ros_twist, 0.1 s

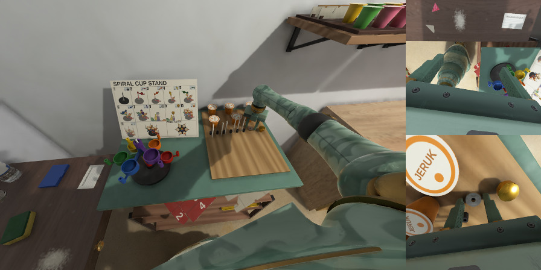R 543 -484 30, 0 0 -100, -76 -65 0, 37. L 361 387 347, 0 0 -100, 89 -45 0, 110. Base. Camera 125 -28 577, 62 -24 -75, -36 -93 0

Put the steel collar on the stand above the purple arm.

right_twist: {linear: {x: 0.000, y: 0.003, z: -0.012}, angular: {x: 0.00, y: 0.00, z: 0.00}}
right_gripper: {position: 0.037}
left_twist: {linear: {x: 0.000, y: 0.000, z: 0.000}, angular: {x: 0.00, y: 0.00, z: 0.00}}
left_gripper: {position: 0.110}
cmd_vel: {linear: {x: 0.000, y: 0.000}, angular: {z: 0.00}}
